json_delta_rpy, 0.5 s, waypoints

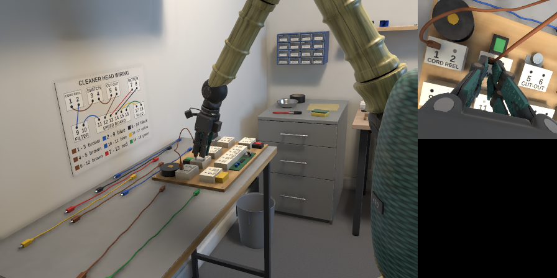R 638 -462 77, 28 -13 -95, -40 -92 1, 11. Camera 500 701 499, 9 -95 -31, -100 -7 -6

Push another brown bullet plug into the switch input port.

{"arm": {"position": {"x": -0.5, "y": 1.3, "z": -18.1}, "rotation": {"roll": -0.1, "pitch": 0.0, "yaw": 0.0}, "grip": 0.05}}
